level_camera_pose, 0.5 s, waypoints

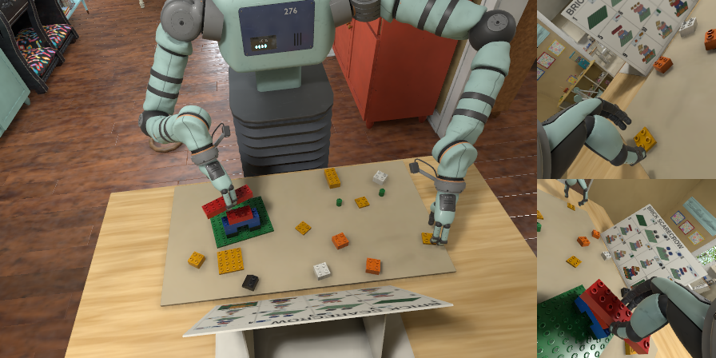R -154 673 539, 0 100 0, 49 0 -87, 26, tips 13 19 104, 18 57 105, 3 58 105. L 354 765 480, -1 100 0, 15 0 99, 40, tips 13 -13 104, 18 -65 105, 4 -65 105. Base. Camera 1594, -6 75 66, 100 8 0
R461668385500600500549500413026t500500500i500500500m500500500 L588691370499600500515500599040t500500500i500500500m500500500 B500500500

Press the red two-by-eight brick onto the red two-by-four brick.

R467673383500600500530500405011t503525491i499483494m500491497 L589691370499600500515500599041
